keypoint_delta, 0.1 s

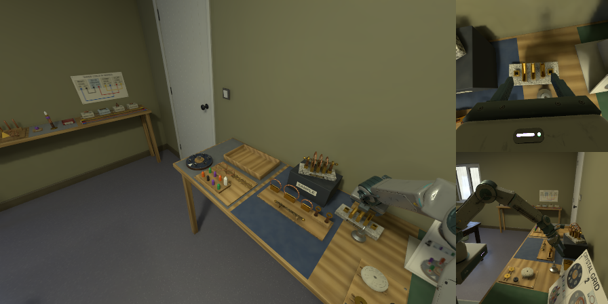R 587 591 505, 45 81 37, 63 1 -78, 80. Base. Camera 728, 0 53 85, 100 0 0

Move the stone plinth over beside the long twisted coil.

R512517511488510496494509483 B500500500
